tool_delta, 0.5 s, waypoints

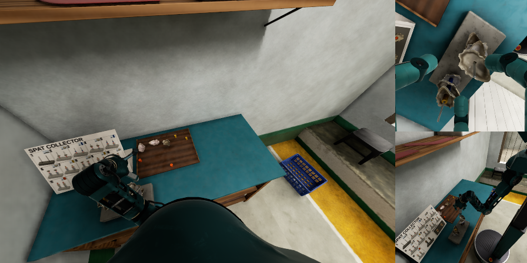R -315 575 218, -6 99 9, 31 10 -94, 62, tips 0 -40 153, 34 20 153, -34 20 152. Base. Camera 825, 0 77 64, 100 0 0

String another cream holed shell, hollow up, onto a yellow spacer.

R577369467501501567498t500501500i499500500m501500500 B500500500
